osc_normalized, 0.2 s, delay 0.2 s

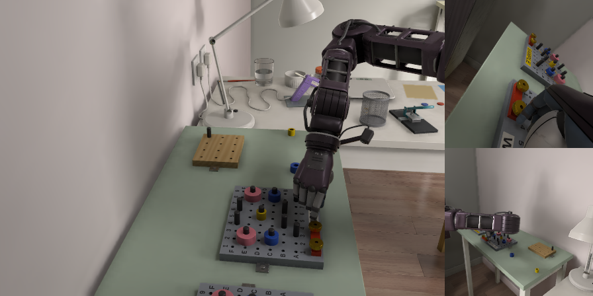R 367 -23 41, 0 0 -100, 22 98 0, 25, tips 13 13 104, 11 65 105, 5 36 62, -8 34 55, -18 33 51. Base. Camera 403 672 538, 18 -87 -47, -98 -19 -3

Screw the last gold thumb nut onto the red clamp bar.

[-0.020, 0.073, -0.003, 0.000, 0.000, 0.000, 0.41, 0.000, 0.000, 0.000, 0.000, 0.000, 0.000, 0.000, 0.000, 0.000, 0.000, 0.000, 0.000, 0.000, 0.000, 0.000, 0.000, 0.000, 0.000]
